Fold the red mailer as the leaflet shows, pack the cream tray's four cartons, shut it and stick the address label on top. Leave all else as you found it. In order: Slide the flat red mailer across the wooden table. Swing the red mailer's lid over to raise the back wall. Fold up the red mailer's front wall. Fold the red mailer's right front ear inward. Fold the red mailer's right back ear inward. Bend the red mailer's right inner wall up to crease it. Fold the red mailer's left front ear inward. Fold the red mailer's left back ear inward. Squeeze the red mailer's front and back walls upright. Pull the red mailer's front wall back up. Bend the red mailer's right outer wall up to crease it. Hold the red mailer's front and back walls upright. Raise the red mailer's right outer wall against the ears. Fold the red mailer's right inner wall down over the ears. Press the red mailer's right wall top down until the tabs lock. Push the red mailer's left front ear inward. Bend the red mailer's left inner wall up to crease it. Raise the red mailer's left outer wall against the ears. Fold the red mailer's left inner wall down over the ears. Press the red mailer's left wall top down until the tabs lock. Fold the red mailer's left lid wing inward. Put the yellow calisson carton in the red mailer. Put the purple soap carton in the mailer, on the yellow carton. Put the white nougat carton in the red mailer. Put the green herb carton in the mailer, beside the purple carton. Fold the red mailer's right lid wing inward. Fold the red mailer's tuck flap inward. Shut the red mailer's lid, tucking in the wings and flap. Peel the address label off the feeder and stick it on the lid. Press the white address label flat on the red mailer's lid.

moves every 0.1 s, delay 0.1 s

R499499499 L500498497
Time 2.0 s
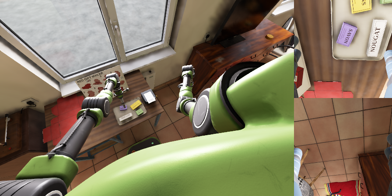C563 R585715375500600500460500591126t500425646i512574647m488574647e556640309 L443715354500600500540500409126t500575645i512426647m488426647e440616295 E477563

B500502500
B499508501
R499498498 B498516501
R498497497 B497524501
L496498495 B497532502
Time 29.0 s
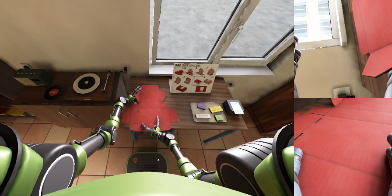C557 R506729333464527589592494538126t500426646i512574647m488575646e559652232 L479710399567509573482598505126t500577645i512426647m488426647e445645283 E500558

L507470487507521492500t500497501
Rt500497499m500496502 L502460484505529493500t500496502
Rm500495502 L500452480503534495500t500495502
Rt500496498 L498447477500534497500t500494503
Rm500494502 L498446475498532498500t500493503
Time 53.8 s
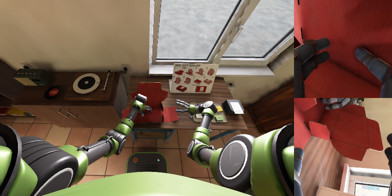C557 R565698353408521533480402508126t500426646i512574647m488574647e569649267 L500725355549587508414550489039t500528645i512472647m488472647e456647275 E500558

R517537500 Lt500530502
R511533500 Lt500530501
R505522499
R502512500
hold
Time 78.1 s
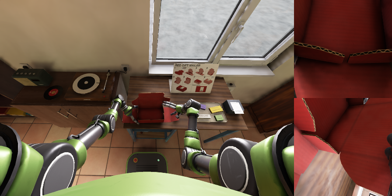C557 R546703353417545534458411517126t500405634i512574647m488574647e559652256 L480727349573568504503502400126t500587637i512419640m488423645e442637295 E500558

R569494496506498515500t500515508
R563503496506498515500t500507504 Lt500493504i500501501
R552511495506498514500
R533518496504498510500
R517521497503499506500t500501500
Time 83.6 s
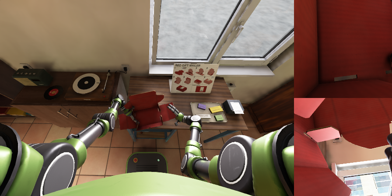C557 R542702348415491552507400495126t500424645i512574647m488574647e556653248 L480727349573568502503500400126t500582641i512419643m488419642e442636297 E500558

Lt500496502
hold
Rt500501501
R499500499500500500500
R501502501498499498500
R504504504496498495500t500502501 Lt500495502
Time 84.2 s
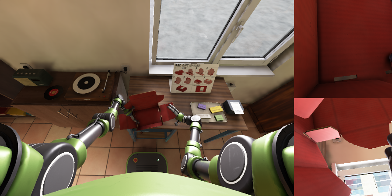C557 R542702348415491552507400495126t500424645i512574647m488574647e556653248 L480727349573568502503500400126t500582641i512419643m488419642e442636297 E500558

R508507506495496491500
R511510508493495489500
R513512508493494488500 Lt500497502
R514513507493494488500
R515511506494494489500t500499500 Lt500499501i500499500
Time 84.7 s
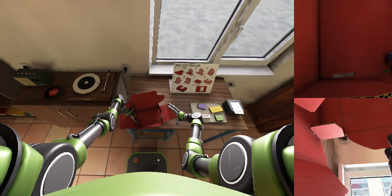C557 R546707351412507547494400503126t500426646i512574647m488574647e559652253 L480727349573568503503501400126t500579643i512419643m488419642e442636296 E500558

R517510505495495490500 Lt500501500
R520508505496496492500 Lt500503499
R521506505497496494500 Lt500503498
R523504505498497495500 Li500501500
R524502505
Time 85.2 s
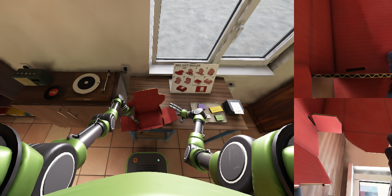C557 R552710353411518541484402508126t500424646i512574647m488574647e563651260 L480727349573568503503501400126t500581642i512418643m488419642e442636296 E500558

R525501504499498498500 Lt500501499
R525499504 Lt500501500
R525498503
R525496502500499500500
R523492500
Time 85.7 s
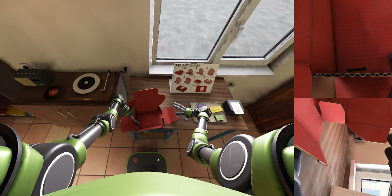C557 R562711355410520539482402508126t500425646i512574647m488574647e568649266 L480727349573568503503501400126t500582642i512419643m488419642e442636296 E500558

R520488498
R513488497
hold
hold
hold
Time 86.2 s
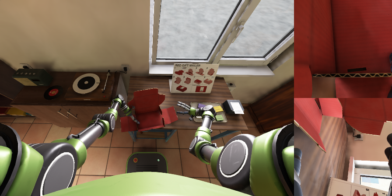C557 R568707354410520539482402508126t500425646i512574647m488574647e570649267 L480727349573568503503501400126t500582642i512419643m488419642e442636296 E500558

hold
R505493501500500499500t500503500i500498500m500497500
R509486502499500498500t500511500i500489500m500489500
R506477503494503494500t500512500i500488500m500488500
R496472501488506490500t500510499i500489499m500489499
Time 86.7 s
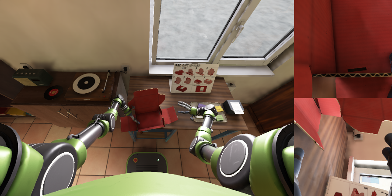C557 R570704355411523539480403510114t500433646i512565647m488564647e570649267 L480727349573568503503501400126t500582642i512419643m488419642e442636296 E500558

R478471492481512486500t500510499i500490499m500489499
R461472481476517484500t500510500i500489500m500488500
R449478466475522483500t500512500i500488500m500487500
R444485456476526483500t500512500i500487500m500487500
R443494447478527483500t500511500i500488500m500488500
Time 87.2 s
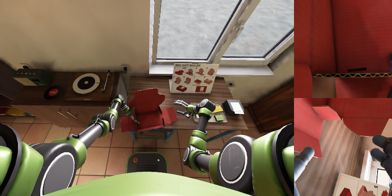C557 R555695346431556547466419547078t500451646i512547646m488545646e558652250 L480727349573568503503501400126t500582642i512419643m488419642e442636296 E500558

R445501444480528483500t500511500i500488500m500488500
R447509443482527484500t500512500i500488500m500488500
R449515444483527484500t500512500i500488500m500488500
R451522445485526483500t500512500i500490500m500495500
R454526448486525483500t500505500i500495500m500495500
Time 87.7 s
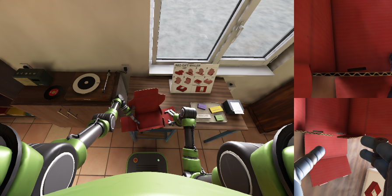C557 R537700327462578550472439574048t500466646i512532647m488531646e556651226 L480727349573568503503501400126t500582642i512419643m488419642e442636297 E500558

R460529454488522484500i500499500m500499500
R467530462490519486500t500505498i500496499m500494499
R475529476493514490500t500503500i500498500m500498500
R483529488495509493500t500505499i500497500m500497500
R489528500t500499501i500501501m500501501
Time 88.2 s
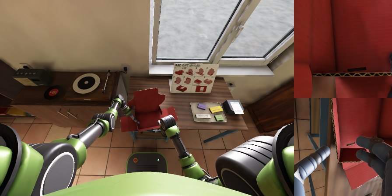C557 R525712314490589545482454587038t500472645i512528646m488528646e564650225 L480727349573568503503501400126t500582642i512419643m488419642e442636297 E500558

R493527506t500499500i500500501m500500501
R496525509i500501500
R497522510
R499515508i500500499
R499509504
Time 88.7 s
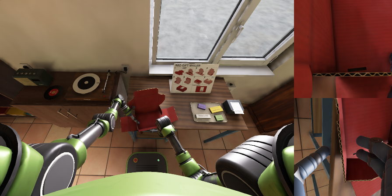C557 R523721317491589544482455587040t500471645i512528647m488528647e562651230 L480727349573568503503501400126t500582642i512419643m488419642e442636296 E500558

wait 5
R501499499
hold
hold
hold
hold
Rt500504500i500496500m500494499
hold
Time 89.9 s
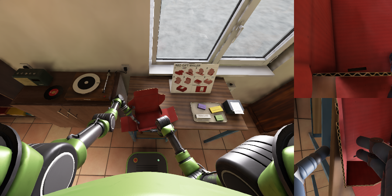C557 R523722317491589545482455587039t500471645i512528646m488527647e562651230 L480727349573568503503501400126t500582642i512419643m488419642e442636296 E500558

Rt500504500
Rt500504500i500496500m500495500
Rt500504500i500496500m500496500
Rt500504500m500496500
Rt500504500i500496500m500495500
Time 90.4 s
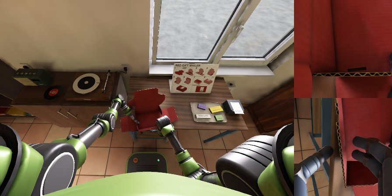C557 R523722317491589545482455587026t500478645i512522646m488520646e562651230 L480727349573568503503501400126t500582642i512419643m488419642e442636296 E500558

Rt500504500i500496500
Rt500504500m500496500
Rt500504500i500496500m500495500
Rt500504500i500496500
Rt500504500m500495500
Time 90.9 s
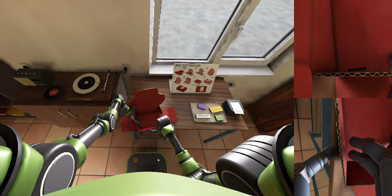C557 R523722317491589545482455587015t500483645i512517646m488513646e562651230 L480727349573568503503501400126t500582642i512419643m488419642e442636296 E500558

Rt500504500i500496500m500495500
Rt500504500i500496500m500495500
Rt500504500m500495500
Rt500504500i500496500m500495500
Rt500504501i500496501m500500499
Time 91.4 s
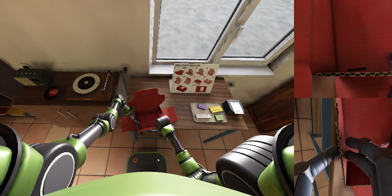C557 R523722317491589545482455587004t500489645i512512646m488508647e562651230 L480727349573568503503501400126t500582642i512419643m488419642e442636296 E500558

Rt500504500i500496500m500501499
Rt500499500i500495500m500501500
Ri500495500
Rt500508497i500495498m500494498
Rt500517493i500489495m500488495
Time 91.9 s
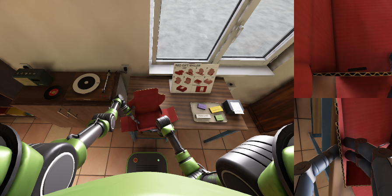C557 R523722317491589545482455587001t500490645i512507647m488508647e562651230 L480727349573568503503501400126t500582642i512419643m488419642e442636296 E500558

Rt500523488i500485491m500484492
Rt500520489i500484491
Ri500483491m500484492
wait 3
L496499497
L488499495
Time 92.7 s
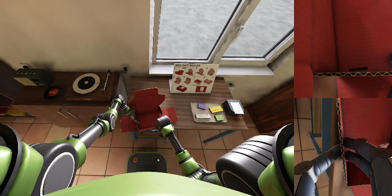C557 R523722317491589545482455587000t500493645i512508646m488508646e562651230 L480727349573568503503501400126t500582642i512419643m488419642e442636296 E500558

L480499493
L474499492
L472498490501500500500
L472497489503499501500
L476494488507497502500
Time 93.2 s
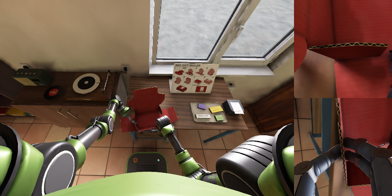C557 R523722317491589545482455587000t500493645i512507646m488508646e562651230 L472727346573568503503501400126t500582642i512419643m488419642e439640291 E500558

L484490488512494504500
L491486486517491505500
L496482485522488506500
R501500500500501500500 L499480484524487506500
R504499505500504500500 L500481486522488505500
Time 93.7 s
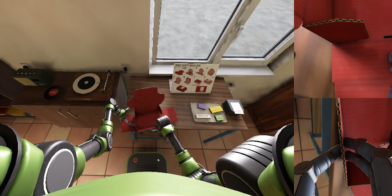C557 R523722317491589545482455587000t500493645i512508646m488508646e562651230 L466722342566570527514524404126t500582642i512419643m488419642e441650264 E500558

R506499509500506500500 L500484490518491504500
R508499513500508500500
R508500514500509500500i500484493m500483492 L500495498
R508500515500509500500 L500498499
R507499513500508500500 L500499499501499500500
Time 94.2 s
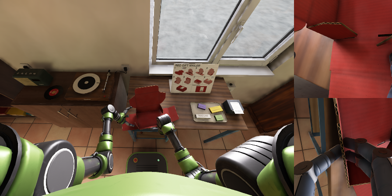C557 R526722322496589545490455589000t500493644i512507646m488508646e560652233 L466719340561567543520539410126t500582642i512419643m488419642e443652250 E500558

R505499509
hold
hold
R501500500
hold
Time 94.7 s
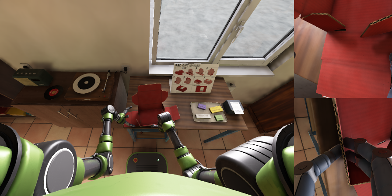C557 R527722324498589545494455589000t500493644i512507646m488508646e559652235 L466718340561567543520540410126t500582642i512419643m488419642e444653249 E500558

hold
Rm500482491
hold
L500499498
L500499497
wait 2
L500499499
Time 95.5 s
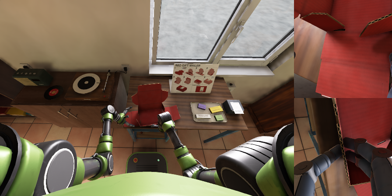C557 R527722324498589545494455589000t500493644i512507646m488508646e559652235 L466718340561567543520540410126t500582642i512419643m488419642e444653249 E500558

hold
L500499499
hold
L500495498501501502500t500491504i500507504m500506504
L501486495503502504500t500486504i500511504m500511504
L503472490507504509500i500511503
L507456485512506514500t500489501i500510502m500511502
L517444483516510518500t500488500i500513501m500513501
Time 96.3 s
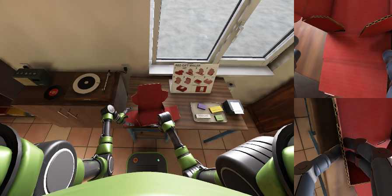C557 R527722324498589545494455589000t500493644i512507646m488508646e559652235 L466714338558568544516544412123t500569646i512430646m488429646e445653243 E500558

Rt500518491i500485493m500481490 L533439486520517522500t500489500i500512500m500512500
L551446491521525522500t500489500i500511500m500511500
L565463498520533521500t500489500i500511500m500511500
L570486505516539520500t500489500i500511500m500512500
L567508512512542519500t500489500i500511500m500512500
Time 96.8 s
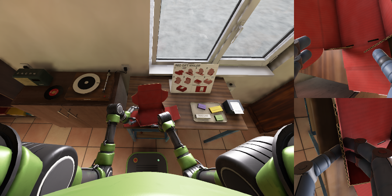C557 R527722325498589545494455589000t500493645i512507646m488508646e559652236 L481695335551572547477564427090t500553646i512446647m488446647e443653238 E500558

L558528521508544519500t500489500i500511500m500511500
L545543529505544518500t500489500i500511500m500512500
L532551534502541518500t500489500i500512500m500512500
L520552535501536516500t500488500i500512500m500512500
L511549529500527513500t500495500i500511500m500510500
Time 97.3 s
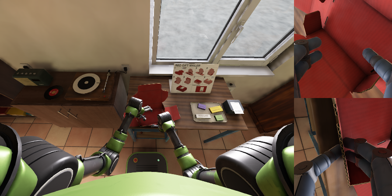C557 R527722324498589545494455589000t500493645i512507646m488508646e558652235 L501708344553582523428557461057t500537646i512463647m488463647e452651261 E500558

L505544519500518508500t500494500i500505500m500505500
L502537509t500497499m500501499
L500528503501504502500t500491498i500504499m500504499
L500521500t500497499i500503499m500502499
L499517500t500495499i500506499m500505500
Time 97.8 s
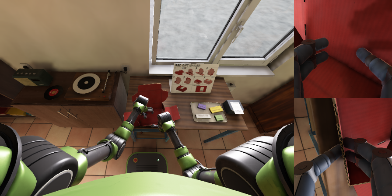C557 R527722324498589545494455589000t500493645i512507646m488508646e559652235 L503723350548587512416550477039t500527645i512471647m488471646e456648270 E500558

L499514499t500503501i500500501m500500501
Li500499501
R499499501501501501500 Lt500509503
R499498504 Lt500512504i500499500
R499497507 Lt500514504
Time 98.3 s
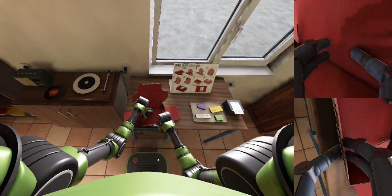C557 R527722325497589546495454589000t500493645i512507646m488508646e559652236 L503726351548587513416549478031t500520643i512472647m488472647e457648272 E500558

R498497509502500500500 Lt500516504
R498497510 Lt500517505
R498498511503500500500 Lt500519505
R498498510 L501507499t500520505
R499499507 Lt500521504
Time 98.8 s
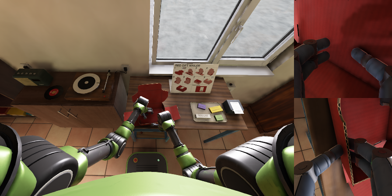C557 R527721328497588548495452588000t500493644i512507646m488508647e558652238 L503726351548587513416549478033t500522644i512472647m488472647e457648272 E500558

Lt500522504
Rt500517491m500479488 Lt500523504
Lt500524504
Lt500525503
Lt500526503
Lt500527503
Lt500527503
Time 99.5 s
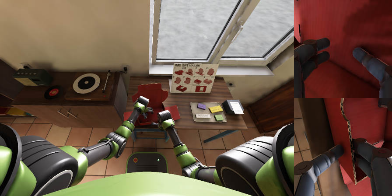C557 R527721329497588548495452588000t500494644i512507647m488509647e557652238 L503725352548587513416549478036t500525645i512472647m488472647e457648272 E500558

Lt500528503
Lt500529502
Lt500530502
hold
R500500501500500500500 Lt500530502
Lt500531502
Lt500531501
Rt500516492 Lt500532501
Rt500511495i500490495m500486493
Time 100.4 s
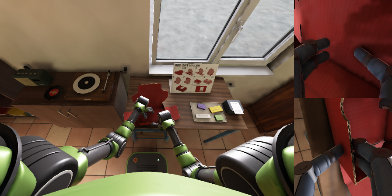C557 R527721329497588548495452588000t500493644i512508647m488509647e557652238 L504725352548587513416550478038t500527645i512472647m488472647e457648273 E500558

Rt500503499i500497499m500496499 Lt500533501
Rt500499500i500501500m500501500
Rt500498500i500502500m500502500
Rt500497500i500503500m500503500
R499501501t500495500i500506499m500505499
R499501501t500484500i500514499m500513499 Lt500533501
Rt500474500i500521499m500520499 Lt500534500
Rt500468500i500525500m500525500
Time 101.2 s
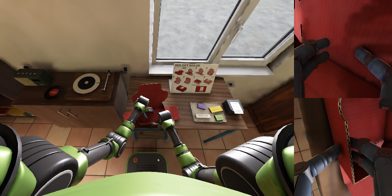C557 R527721329497588548495452587017t500483645i512517646m488518647e557652238 L504725352548587513416550478038t500527645i512472647m488472647e457648273 E500558

Rt500471500i500528500m500528500
Rt500474500i500529500m500529500
Rt500478501i500527500m500529500
Rt500474501i500529500m500529500
hold
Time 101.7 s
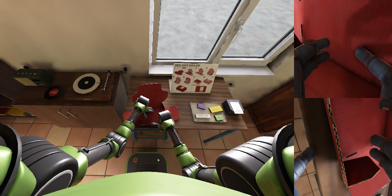C557 R526721329497588548495452587099t500441646i512557647m488559647e557652238 L504725352548587513416550478039t500528645i512472647m488472647e457648273 E500558

hold
Rt500496499
Ri500501500
hold
R499498500
R499490497
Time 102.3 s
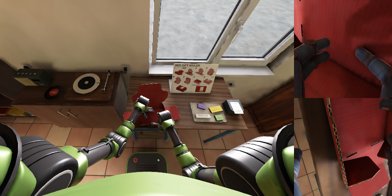C557 R526721329497588548495452587126t500425645i512574647m488574647e557652238 L504725352548587513416550478039t500528645i512472647m488472647e457648273 E500558

R500482492501500500500
R501474487
R503469484
R507466486501497503500
R514466490502492506500
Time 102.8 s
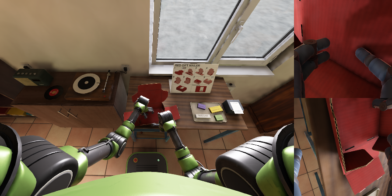C557 R528710324495587549495450587126t500425645i512574647m488574647e559652233 L504725352548587513416550478039t500528645i512472647m488472647e457648273 E500558

R525470501505485511500
R535475511508479515500
R546480522511473518500
R553483529514470519500
R558485531516469518500
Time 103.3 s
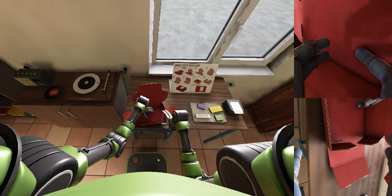C557 R540701329465578552483440578126t500425645i512574647m488574647e554651228 L504725352548587513416550478040t500528645i512472647m488472647e457648273 E500558

R560486532519469517500
R561487531522469516500
R561489531526468515500
R559493533528468514500
R555499534530469514500
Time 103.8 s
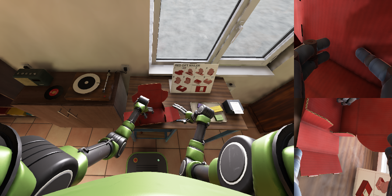C557 R565696342425547546473414542126t500425645i512574647m488574647e556653248 L504725352548587513416550478040t500528645i512472647m488472647e457648273 E500558

R548509535528470514500
R538519534526473515500
R526527529521478514500 Lt500532501
R513531522515484513500
R501530513509490511500
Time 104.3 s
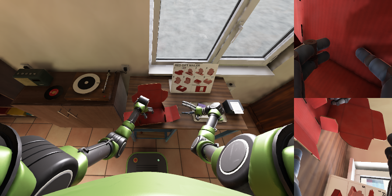C557 R576702353406519530483402507126t500425645i512574647m488574647e576646273 L503725352548587513416549478040t500529645i512472647m488472647e456648272 E500558

R493525506505495508500
R492516502502498505500
R494508500501500502500
hold
R498501500
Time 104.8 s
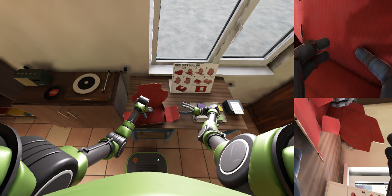C557 R575708354404510526491400502126t500425645i512574647m488574647e581641281 L503725352548587513416550478040t500528645i512472647m488472647e456648272 E500558

hold
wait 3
R498501502
Lt500531501
hold
hold
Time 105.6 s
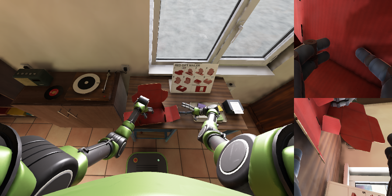C557 R575708354404510526490400502126t500425645i512574647m488574647e581641281 L503725352548587513416550478039t500528645i512472647m488472647e456648272 E500558

hold
R490499500
R480498499
R470496498500501501500
R466494497500502502500
R464492496500504503500
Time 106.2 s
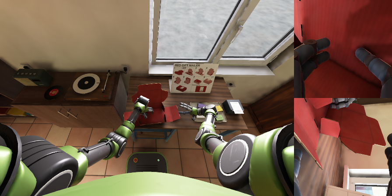C557 R568707354404509527491400502126t500425645i512574647m488574647e576645277 L503725352548587513416550478039t500528645i512472647m488472647e456648272 E500558

R465490496501505504500
R465489495501506505500
R466488494502508506500
R467490493502508507500
R467492493503508507500
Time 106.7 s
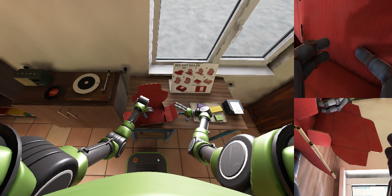C557 R555703352406504535496400501126t500424645i512574647m488574647e566650265 L503725352548587513416549478040t500528645i512472647m488472647e456648272 E500558

R469496493503507507500t500502501
R471499494503507507500
R474501494503506507500t500503502
R476502495502506507500
R482501497
